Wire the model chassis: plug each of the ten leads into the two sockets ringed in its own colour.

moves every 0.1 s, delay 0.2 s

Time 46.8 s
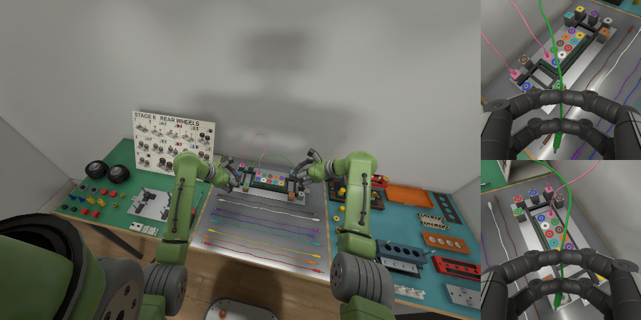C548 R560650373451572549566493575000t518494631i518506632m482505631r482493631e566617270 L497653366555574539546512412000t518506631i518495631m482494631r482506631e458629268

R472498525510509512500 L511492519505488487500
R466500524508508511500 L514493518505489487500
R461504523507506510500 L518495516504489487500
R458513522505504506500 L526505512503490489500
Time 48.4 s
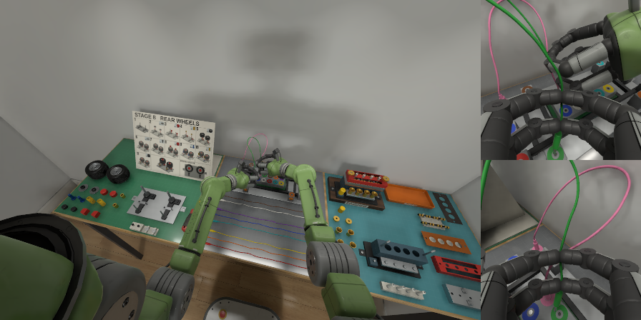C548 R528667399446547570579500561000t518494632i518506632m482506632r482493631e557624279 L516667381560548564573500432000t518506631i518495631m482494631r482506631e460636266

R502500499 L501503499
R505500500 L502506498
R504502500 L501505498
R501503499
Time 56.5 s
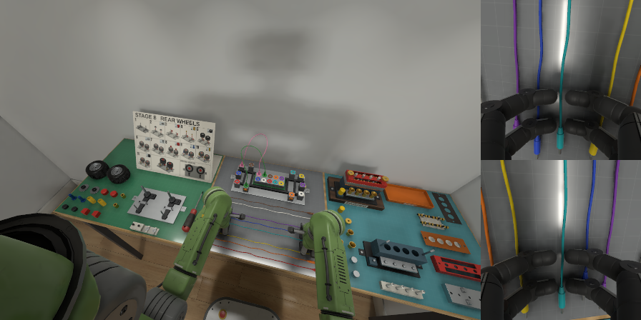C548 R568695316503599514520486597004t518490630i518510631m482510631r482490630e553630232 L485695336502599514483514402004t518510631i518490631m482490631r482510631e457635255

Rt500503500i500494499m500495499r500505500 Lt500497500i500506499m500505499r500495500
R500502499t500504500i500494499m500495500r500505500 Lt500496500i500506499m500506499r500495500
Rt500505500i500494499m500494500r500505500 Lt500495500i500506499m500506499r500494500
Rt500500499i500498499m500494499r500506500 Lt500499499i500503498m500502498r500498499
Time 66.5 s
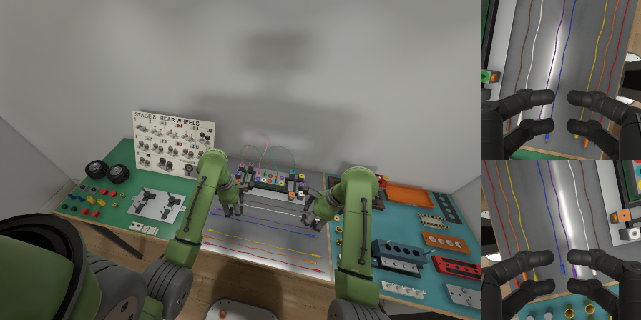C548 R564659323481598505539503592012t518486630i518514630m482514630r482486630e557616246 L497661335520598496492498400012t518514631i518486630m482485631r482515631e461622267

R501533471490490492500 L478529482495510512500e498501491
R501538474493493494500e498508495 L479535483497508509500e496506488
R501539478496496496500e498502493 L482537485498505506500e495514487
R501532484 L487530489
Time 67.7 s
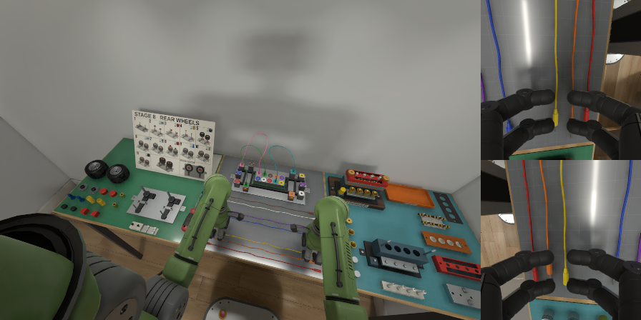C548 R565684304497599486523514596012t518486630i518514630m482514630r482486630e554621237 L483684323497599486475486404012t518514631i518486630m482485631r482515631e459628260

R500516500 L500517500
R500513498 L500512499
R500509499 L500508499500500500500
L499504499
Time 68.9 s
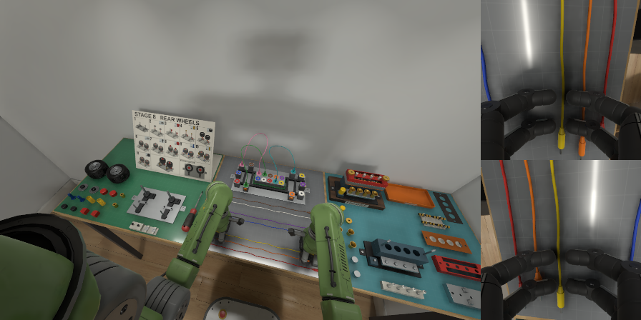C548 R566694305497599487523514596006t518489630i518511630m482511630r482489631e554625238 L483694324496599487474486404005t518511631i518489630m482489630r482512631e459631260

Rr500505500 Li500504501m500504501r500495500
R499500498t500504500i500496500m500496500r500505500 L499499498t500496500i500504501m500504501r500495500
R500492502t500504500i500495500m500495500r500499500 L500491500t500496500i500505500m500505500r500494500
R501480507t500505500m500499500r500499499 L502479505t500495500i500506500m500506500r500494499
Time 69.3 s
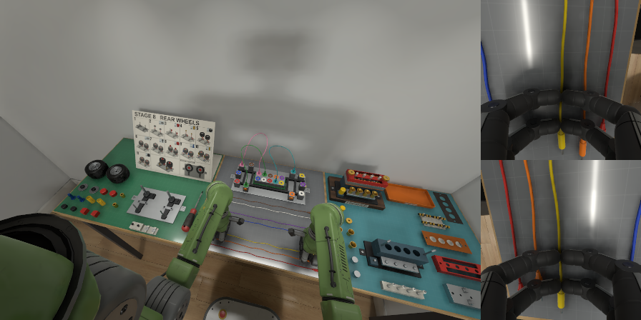C548 R566694305497599487523514596000t518493631i518507630m482507631r482493631e554625238 L483694324496599487474486404000t518507631i518493631m482493631r482507631e459631260

R503467516501501501500t500505499i500494500m500500499 L505464512500500499500t500494499i500506499m500504499r500493498
R503459523502502502500t500503497i500496497m500496497r500505497 L508456518500499498500t500496497i500507496m500507496r500493495
R504459529504505505500t500507494i500489492m500489494r500512494 L510455523501496494500t500491493i500513491m500513491r500486490
R505464532507507507500t500510491i500485489m500485491r500515491 L512459525502493491500t500488490i500519486m500519487r500480486
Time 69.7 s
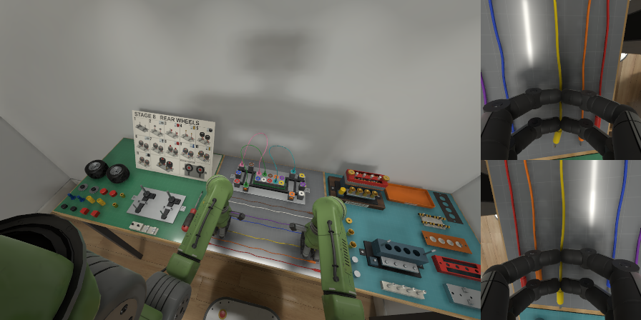C548 R566684310496599487524513596000t518494633i518506633m482507631r482491631e555620243 L484683328497599487474487404000t518505633i518494634m482493633r482506634e461625265

R505470532509509509500t500509493i500487491m500487492r500513492 L514465526503492488500t500490492i500515489m500515490r500484489
R504475530510510511500t500507494i500490493m500490494r500510494 L515470527503491486500t500492495i500511493m500511494r500488493
R504479530510510511500t500505496i500493495m500493496r500508496e505495507 L515475527503491485500e500496519
R504481530510510511500i500492495 L516479528503491485500
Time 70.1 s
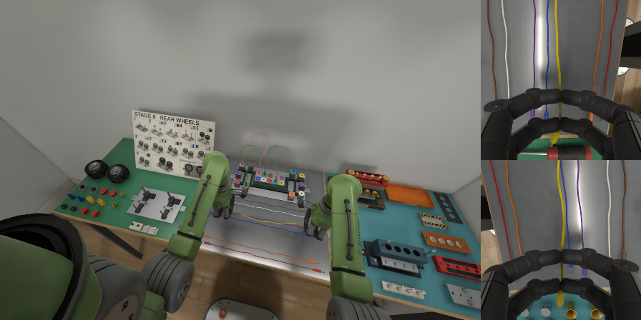C548 R568669324484599499534507594000t518494632i518506632m482506631r482492631e559614251 L490666339513599490482493402000t518505633i518494633m482494633r482506633e462618273

R504483531510510511500t500506496m500492496 L517483530503490485500
R505484533510510511500i500491495m500491495r500509495 L518485530504490485500t500492494i500512492m500512492r500487492
R504487533510510511500t500507495i500490494m500490494r500510494 L519487530504490485500t500491493i500514491m500514491r500486490
R504488532511510510500i500489493m500489493r500511493 L520489529504490485500t500490492i500515489m500515489r500484489
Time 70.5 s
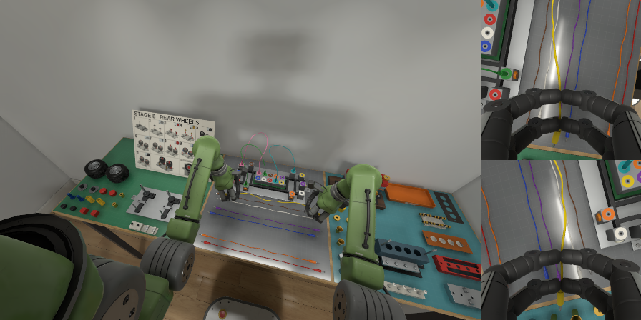C548 R569660338469593517547500588000t518494632i518506632m482506631r482492631e563612257 L498657353535593498496499400000t518505633i518494633m482493633r482506633e462617281

R505489532511510510500t500508494i500488493m500488493r500512493 L522490528504490485500t500489491i500517488m500517488r500483488
R504491532511511511500t500509494i500487492r500513493 L524490526504490485500t500488491i500518487m500518487r500481487
R504492533511511511500i500487491m500487492r500514492 L526491523504490485500t500487490i500519486m500519486r500480486
R504492532511510510500t500510493i500486491m500486491r500514491 L528493521504490485500
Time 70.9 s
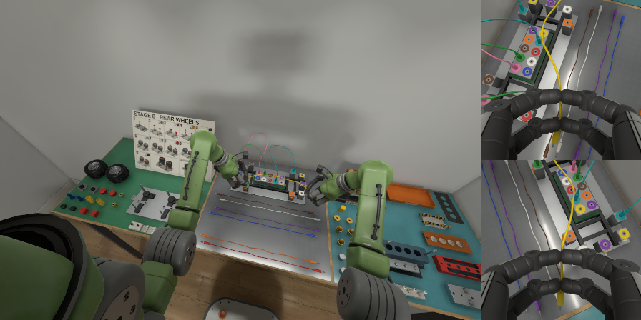C548 R571655354458584535560496580000t518494632i518506632m482506631r482492631e567613262 L508652366555583509511503401000t518505633i518494633m482494633r482506633e462618286

R504492532511510510500i500485490m500485490r500515490 L530494518504490485500
R505493532511511511500i500486491m500486491r500514491 L531494516504490485500
R505493532511511511500t500507495i500490494m500490494r500510494 L533497512504489484500
R504494533511511511500t500505496i500493496m500493496r500507496 L535498508504489485500
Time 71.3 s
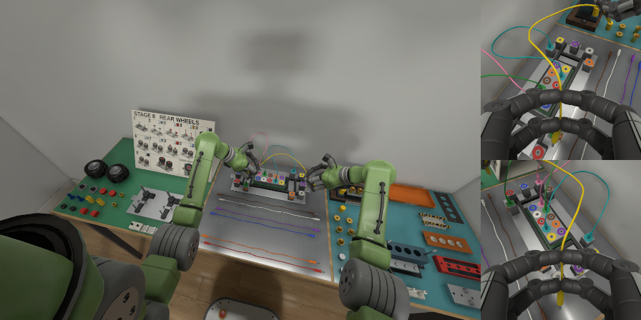C548 R573651369453569554572496569000t518494632i518506632m482506632r482493631e570614266 L521648375569569521526504404000t518505633i518494633m482493633r482506633e464621287

R503494537510510510500i500492495m500492495 L541501505504491486500
R502494541509509509500t500506496i500491495m500491495r500509495 L546504503503492488500
R500502540506506506500t500507495i500491494m500490494 L548512502503495492500
R497514534503503503500i500490494r500510494 L547520502502497496500
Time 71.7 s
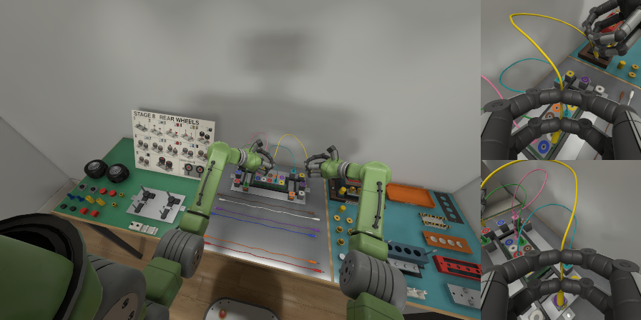C548 R575648386452553570582499557000t518494632i518506632m482506632r482492632e572615273 L538647380578552535540501408000t518505633i518494633m482493633r482506633e467625285

R496529521502502500500t500508494i500489493m500489493r500511493 L539531501
R497540507i500488492m500488492r500512492 L528536499
R497535499t500509494i500487492m500487492r500513492 L515531497
R497522498t500509493i500487491m500487491 L506521496
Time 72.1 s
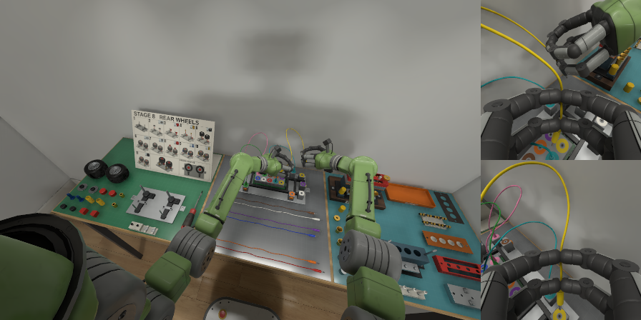C548 R575656398453547575585500553000t518494632i518506632m482506632r482493632e574616281 L556657382579547539544500410000t518505633i518494633m482494633r482506633e473626288

R498510498500500500500t500510493i500486491m500486491r500514491 L501511497t500488491i500517488m500517488r500482488
Ri500485490m500485490r500515490 L500504498t500491494i500513492m500513492r500487492
Rt500511492i500484489m500484489r500516490 Lt500492495i500511493m500511493r500488493
Rr500516489
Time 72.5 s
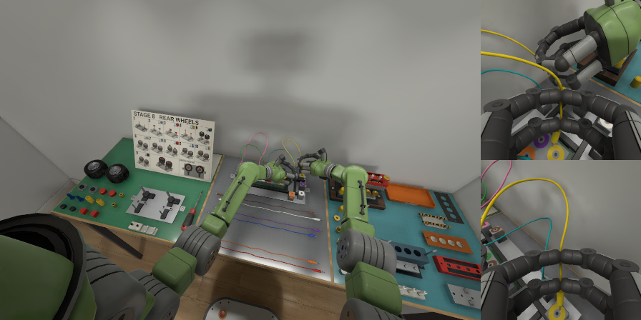C548 R575665398453547575585500553000t518494632i518506632m482506632r482493631e574617282 L559665382579547539544500410000t518505633i518494633m482493633r482506633e475627288

Rt500512491i500483488m500483488r500517488
hold
Rt500511492i500484489m500484489r500516490
Rt500508494i500488492m500488492r500512493
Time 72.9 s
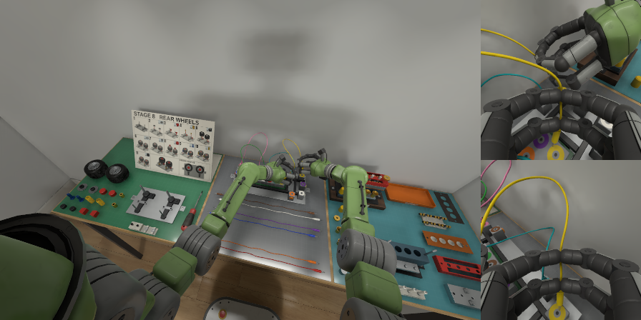C548 R575665398453547575585500553000t518495632i518506632m482506631r482493631e574617282 L559665382579547539544500410000t518505633i518494633m482493633r482506633e475627288

Rt500506496i500492495m500492495r500508495
Rt500505496m500493496r500507496
L499499499
Rm500492495
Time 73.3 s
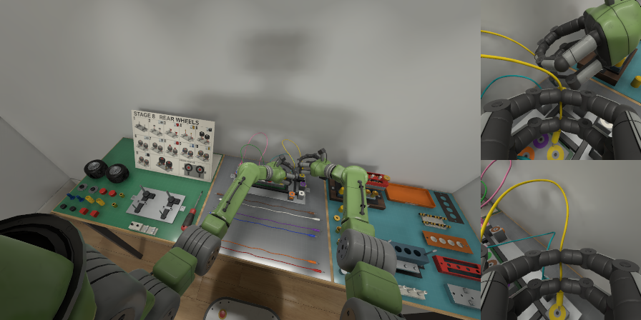C548 R575665398453547575585500553000t518494632i518506632m482506632r482493631e574617282 L559665381579547539544500410000t518505633i518494633m482493633r482506633e475627288

Rt500506496i500491495m500491495r500509495
Rt500507495i500490494m500491494r500510494
Rm500490494
Rt500508494i500489493m500489493r500511493
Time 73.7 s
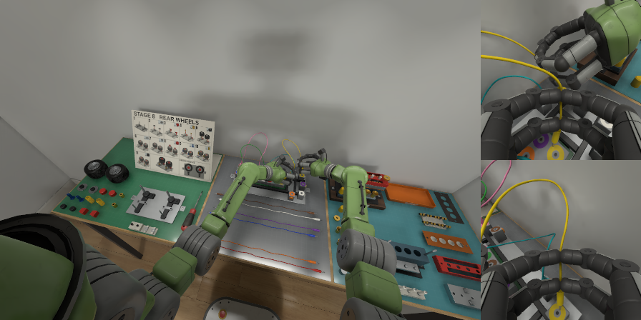C548 R575665398453547575585500553000t518494632i518506632m482506632r482492632e574617282 L559665381579547539544500410000t518505633i518494633m482493633r482506633e475627288

R498500498i500488492m500488492r500512493 L498499498
R498502496t500509494i500487492m500487492r500513492 L496499495
R497504495t500509493i500486491m500487491 L494500493
Rt500510493m500486491r500514491 L496502495
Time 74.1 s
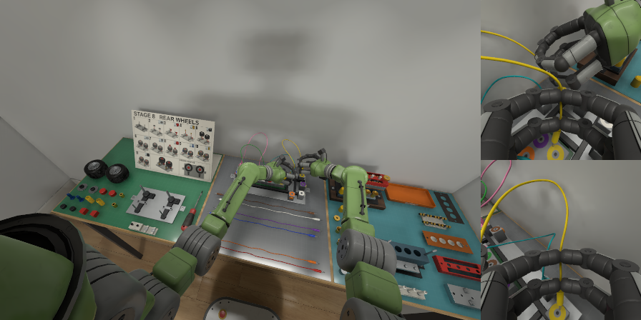C548 R574665398453547575585500553000t518494632i518506632m482506632r482492631e574617282 L559665381579547539544500410000t518505633i518494633m482493633r482506633e474627288

R498500498i500485490m500485490r500515490 L498503498
R499501499t500511492i500484489m500484489r500516490 L499505499
R500503499r500517489 L499505499
R500503499t500512491i500483488m500483488 L499504499
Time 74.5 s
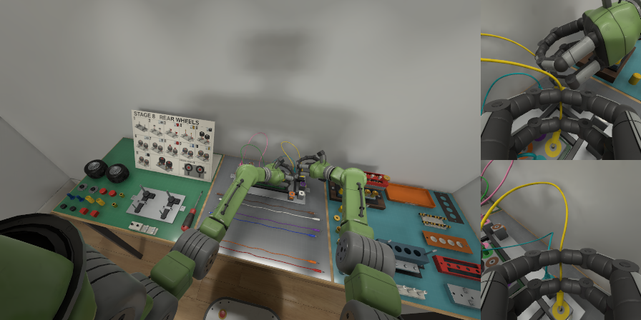C548 R574667397453547575585500553000t518494632i518506632m482506632r482493631e574618281 L558666380579547539544500410000t518505633i518494633m482493633r482506633e474629287

R500502497 L498502499
R500502494t500510493i500486491m500486491r500514491 L495502499t500494495i500510494m500510494r500490494
R501502492t500507495i500490494m500490494r500510494 L493503500
R502503492t500505497i500493496m500493496r500507496 L492504500
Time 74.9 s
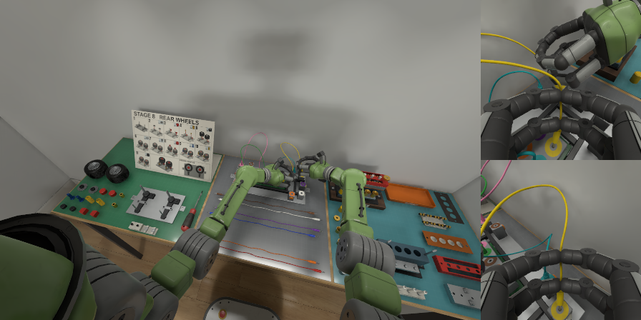C548 R574667397453547575585500553000t518494632i518506632m482506631r482493631e574619281 L558667380579547539544500410000t518505633i518494633m482493633r482506633e473629287

R502505492t500505496i500492495m500492495 L493505500t500493495r500490493
R502507493t500506496i500491495m500491495r500509495 L494507499i500511493m500511493r500489492
R502509494t500507495i500490494m500490494r500510494 L496509499t500492494m500512492r500488492
R500512495 L497512498i500512492m500513492r500487492
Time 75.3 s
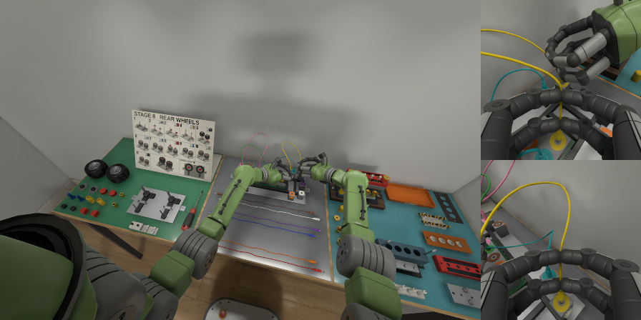C548 R575667395453547575585500553000t518494632i518506632m482506632r482492632e574619280 L556667381579546539544501410000t518506633i518494633m482493633r482506633e473629287

R499514496t500508494i500489493m500489493r500511493 L498514498t500491493i500513491r500486491
R499517496i500488492m500488492r500512493 L498517497t500490493i500514491m500514491r500485491
R499519496t500509493m500487492r500513492 L499519497i500515490m500515491r500485490
R499516498i500486491 L500516498t500489492m500516490r500484489
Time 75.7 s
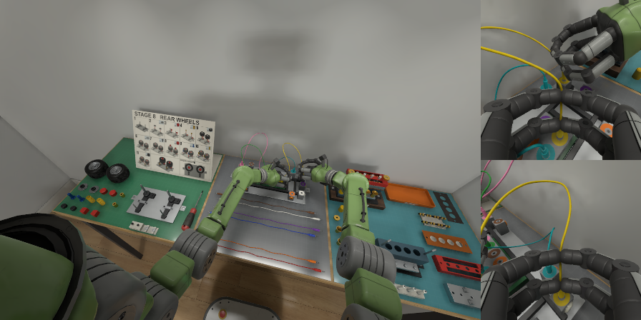C548 R576669395453546575585499553000t518494632i518506632m482506631r482492631e575620280 L555669382579546539544501410000t518506633i518494633m482493632r482506633e473630288

R498517497t500510493m500486492r500514492 L499516498i500516489m500517490r500483489
Ri500485490m500485491r500515491 Lt500488491i500517488m500517489r500482489
Rt500511492i500484489m500484490r500516490 Li500518488m500518489r500482488
Lt500487490i500519487m500519488r500481487
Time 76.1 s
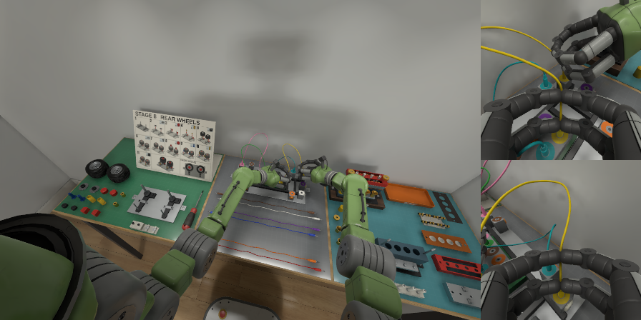C548 R577670395454546576585498553000t518494632i518506632m482506631r482493631e575620282 L555670383580546540544501410000t518505633i518494633m482493632r482506632e474630290

Rt500512491i500483488m500483489r500517489 Li500519486m500520487r500480487
R498516497t500511491 Lm500519487r500481487
R498511496t500506494i500489492m500489493r500511493 L500510497t500493493i500512491m500512492r500488491
R498506496t500497497i500500496m500500497r500501497 L499505497t500502496i500500495m500501496r500500496
R499502497t500492499i500507499m500507500r500494500 L500501498t500508498i500493498m500494499r500507499
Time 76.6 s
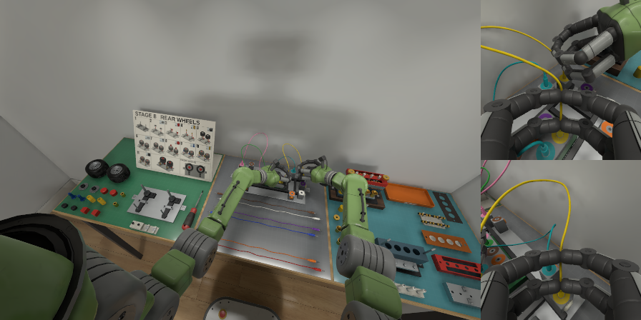C548 R576670395454546576585499553000t518494632i518506632m482506631r482493631e575620281 L555670382579546540544501410000t518505633i518494633m482493632r482506632e473630289

R499499497t500492500i500509500m500508500r500493500 L499498498t500508499i500491499m500492499r500509499
R499496497m500508501r500493501 L499497497t500507501m500492501r500509501
R499494497t500498500m500504500r500497500 L498494497t500502500m500496500r500504500
R500491494i500501500m500501500r500499500 L496491496i500499500m500499500r500501500
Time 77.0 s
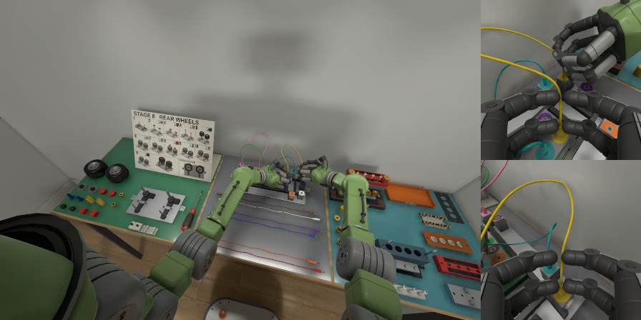C548 R575670393453547574585500553009t518487631i518512630m482512630r482488630e573620277 L554670380579547539544500410009t518513630i518488630m482488630r482512631e472629286

R502488493m500499500 L493488496r500499500
R503487493 L493487496m500501500
R503488494 L493489496
R502493496 L496492498
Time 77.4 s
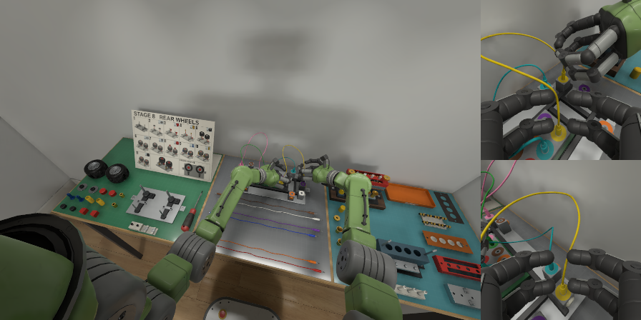C548 R576666391453547575585500553012t518486630i518514631m482514631r482486630e573620275 L552666379579547539544500410012t518514630i518486630m482485630r482515631e471630284

hold
hold
hold
hold
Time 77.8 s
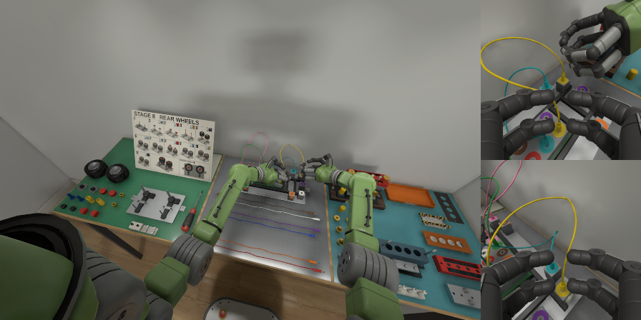C548 R577664390453547575585500553012t518486630i518514631m482514631r482486630e573620275 L551664379579547539544500410012t518514630i518486630m482486630r482514631e470629284

hold
R499497498 L498498498
R501489494 L495489496
R503479488 L490479493
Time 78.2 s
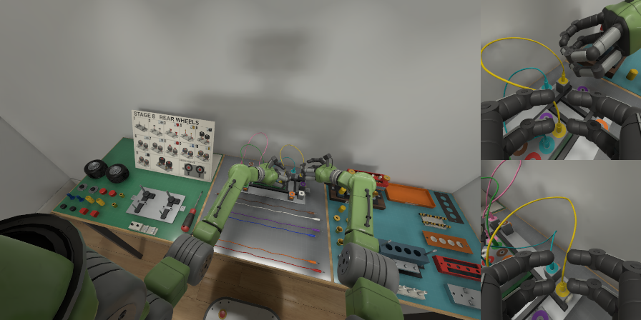C548 R577664390453547575585500553012t518486630i518514631m482514631r482486630e573620274 L551664378579547539544500410012t518514630i518486630m482486630r482514631e470629283

R503470477500499499500 L482470486
R501467466498498498500 L474465479500501501500
R499474463495495494500 L470472473499504506500
R496483465492491491500 L471484470497508511500
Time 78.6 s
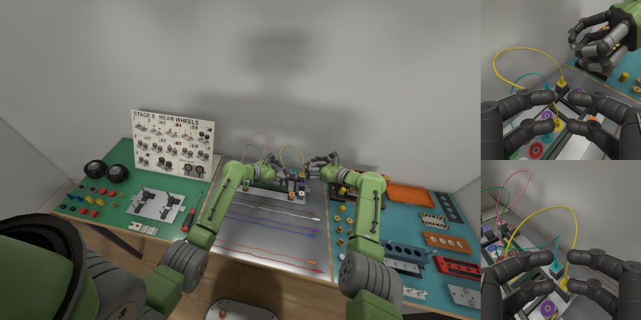C548 R579653381453549574584499554012t518486630i518514631m482514631r482486630e571619266 L544652373579548539544501410012t518514630i518486630m482486630r482514631e466629277

R495492471490489490500 L475495474496510514500
R496497475489489489500e500492502 L478501479496510515500
R495500477488489488500e499493503 L479504482496510516500e500493504
R494500476489488488500 L478505482496511516500e501496508
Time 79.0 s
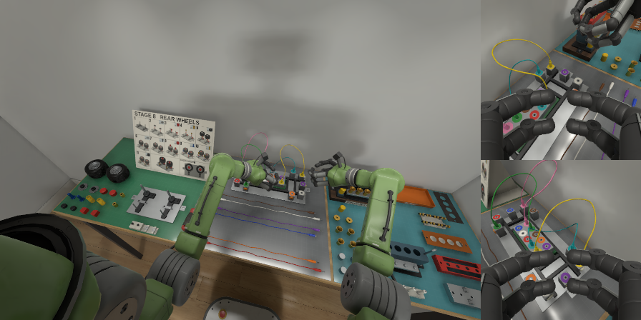C548 R577649368453564560576495565012t518486630i518514631m482514631r482486630e570617263 L533649362573563527532504405012t518514630i518486630m482486630r482514631e464625274

R493501474489488489500e499495503 L476505483496511516500e501493508
R493502474489489489500 L475505485496510516500
R493506474489489488500 L474507487496510516500
R493509475489488488500 L473507490496511516500
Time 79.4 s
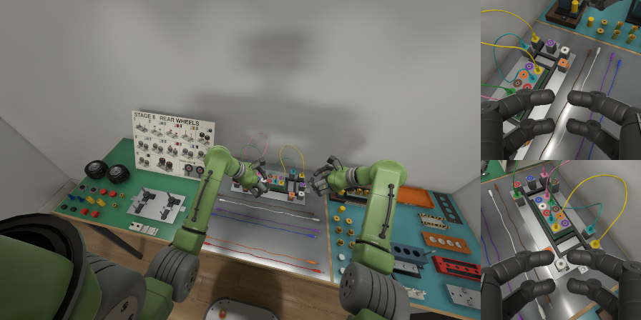C548 R575651356457580541564495577012t518486630i518514631m482514631r482486630e568615263 L523653355559580513517504402012t518514630i518486630m482486630r482514631e463623275

R494511477489489489500 L473508493496511516500
R494514478489489489500 L473509494496510516500
R495516479489489489500 L473510495496510516500
R495517480489489489500 L474512495496510516500
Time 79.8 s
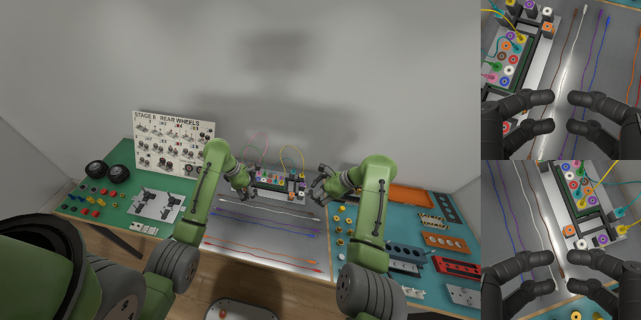C548 R573656346467592521549498587012t518486630i518514631m482514631r482486630e565614262 L511656351540591501501501400012t518514630i518486630m482486630r482514631e464619279

R496519481489489488500 L475516495496510516500
R496521482489489488500 L477519495497510516500
R496523483490490489500 L479523495497510516500
R496526484490490489500 L480528496497509515500
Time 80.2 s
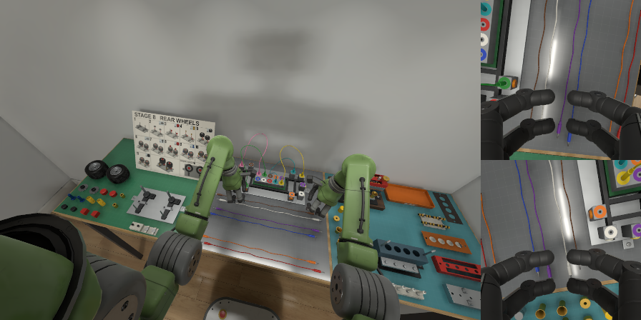C548 R572663338480598504536504593012t518486630i518514631m482514631r482486630e563614263 L500662349520598492488495401012t518514630i518486630m482486630r482514631e465617282

R497532483491491491500 L480535496497507512500
R497536484494493493500 L482539496498505509500
R497530488497497496500 L487531497
R498520492 L492520498501501501500
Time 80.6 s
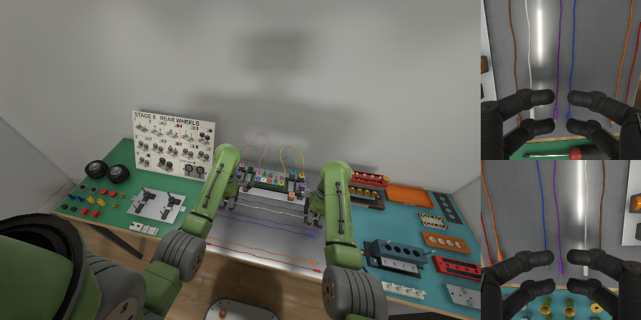C548 R571678330496599487523513596012t518486630i518514631m482514631r482486630e559619262 L490678347498599486477486404012t518514630i518486630m482486630r482514631e467622283

R499510495 L497509499
L499502499
hold
hold
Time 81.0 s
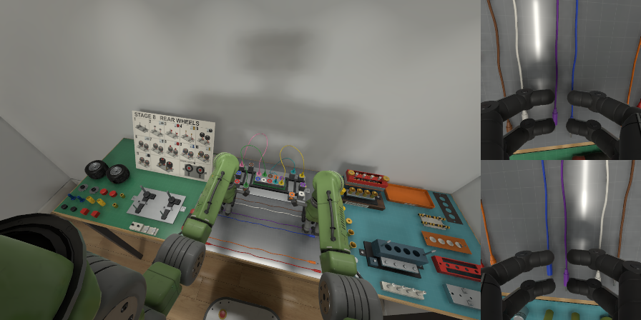C548 R571684328497599486523514596012t518486630i518514631m482514631r482486630e559621261 L488684347497599486476486404012t518514630i518486630m482486630r482514631e466625282

R501509501e500499501 L500510500500501500500e501508502
R502519501500502500500e502507504 L500520501500502500500e501507502
R502521500 L500521500
R502516501 L501516500500501500500
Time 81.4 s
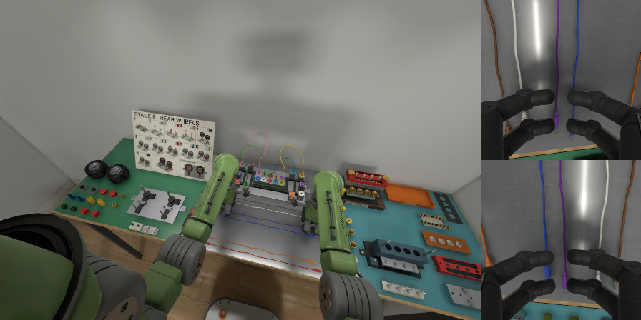C548 R571687329497599486524514596012t518486630i518514631m482514631r482486630e559621262 L488687348497599486475486404012t518514630i518486630m482486630r482514631e466625283

R501512499 L500512499
R500509498 L500508499
hold
L500501499
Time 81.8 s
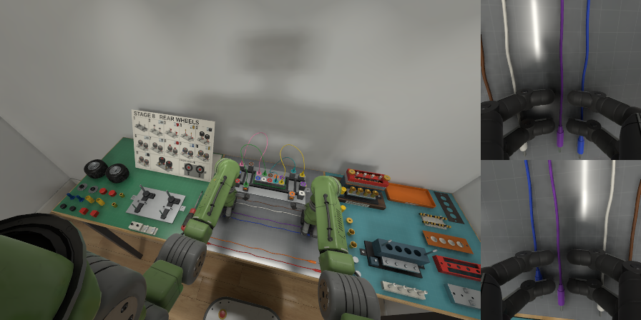C548 R572693329497599486525514596012t518486630i518514630m482513630r482486630e559624262 L488693348497599486474485404012t518514630i518486630m482486630r482514631e467627283

Rm500501501
Ri500501501 Li500500501m500499501
hold
hold
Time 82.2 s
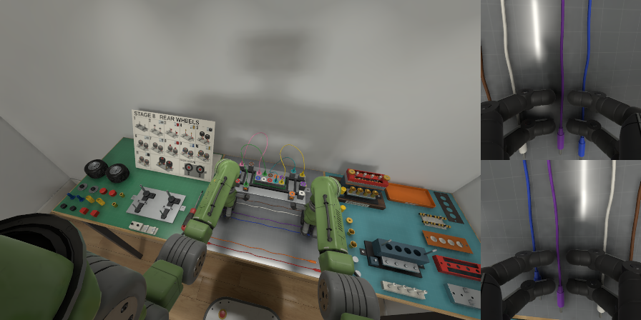C548 R572693329497599487525514596011t518486630i518513630m482513630r482486630e559624262 L489693348497599486474486404011t518514630i518486630m482487630r482514631e467627283

R499502499t500505500i500496501m500496501r500505500 Lt500495500i500504501m500504501r500495500
hold
Rt500505500i500496501m500496501 Li500505500m500504500r500495499
Rt500504500i500496500m500496500r500505500 L499501498t500496500i500505500m500505500r500495500
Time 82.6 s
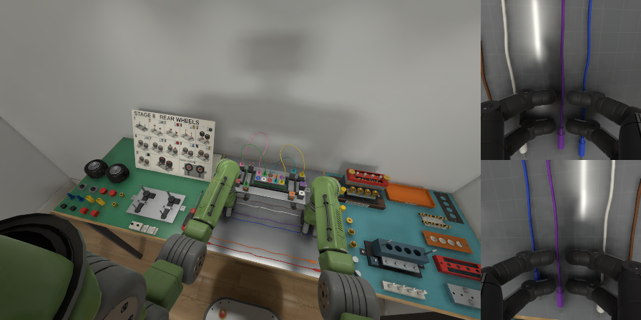C548 R572693330497599487525513596005t518489630i518511630m482511630r482489630e559624262 L489693348497599486474486404005t518510630i518489631m482489630r482511631e467627283

Rt500503500i500496500m500496500r500505500 Li500505500m500505500r500495500
Rt500504500i500496501m500496501 Lt500497500i500504500r500495500
Rt500504500i500496501m500496501r500500501 Lt500496500i500505500m500505500r500495500
Rt500504500i500495500m500500501r500499500 Li500505500m500505500r500494499
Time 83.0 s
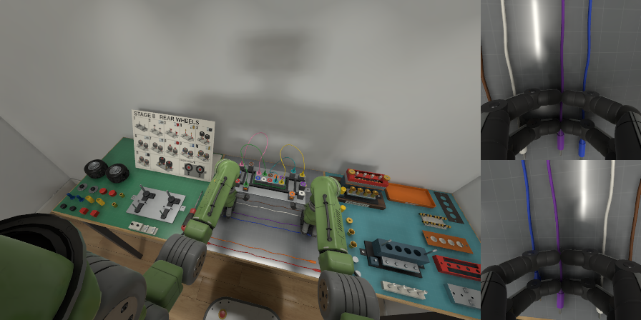C548 R572693330497599487525514596000t518493631i518507630m482507631r482493631e559624262 L489693348497599486474486404000t518507631i518494631m482493631r482507631e467627283

Rt500505499i500494499m500500499 Lt500495500i500506500m500501500r500498499
Rt500500499i500497499m500501499 Lt500497498i500504498m500504498r500495497
Rt500504497i500493496m500493496r500507496 Lt501493495i500510493m500511494r500488493
Rt500505496i500492495m500492496r500508496 Lt501489491i500516488m500516489r500483488
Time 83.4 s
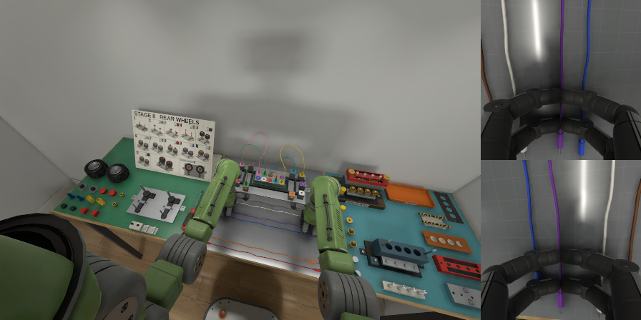C548 R572693330497599487525513596000t518494632i518506632m482507631r482491631e559624263 L489693348497599487474486404000t518506633i518494633m482493632r482507632e467627284

R500497499 L500496500t500488491i500518487m500518488r500482487
R500487501t500504497i500494496m500494497r500507497 L501485502
R501473506501501501500 L503470507501499499500e502492507
R501462510503503503500 L505457511501498498500t500491494i500513491m500513492r500486491e503488512
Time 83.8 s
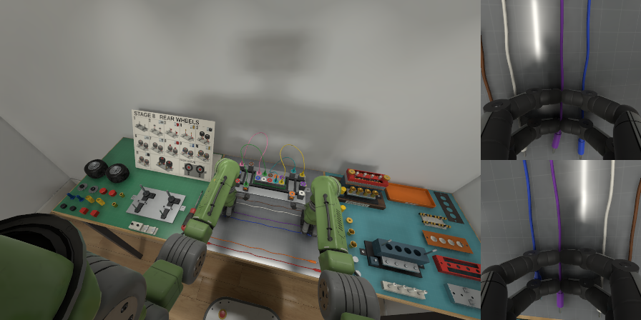C548 R572692329496599486525514596000t518493631i518505631m482506631r482492631e559623262 L489692348497599486474486404000t518506632i518494632m482493631r482506632e467626283

R502461513505506505500 L508453515501496495500t500492494i500512492m500511493r500488492
R502467514508509507500e506492502 L511455518503493491500t500491494i500513491m500513492r500486491
R501474513509510509500 L511463518504490489500t500492494i500512492m500512493r500488492
R501477513510510509500 L512468519504489487500t500494495i500510494m500509494r500490494
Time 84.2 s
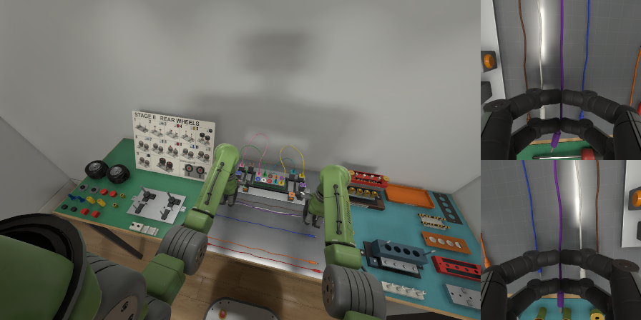C548 R572677336489599495532508594000t518493631i518505631m482506631r482492631e561618263 L492673355505599489480490403000t518506632i518494632m482493632r482506632e467621288

R502479513510510509500 L513474520504488486500
R501481514510510509500 L515477521505488486500
R501481515510510509500 L516480522505488486500t500493495m500510494r500489493
R501483515509510510500 L518483522505489486500m500509495r500490494
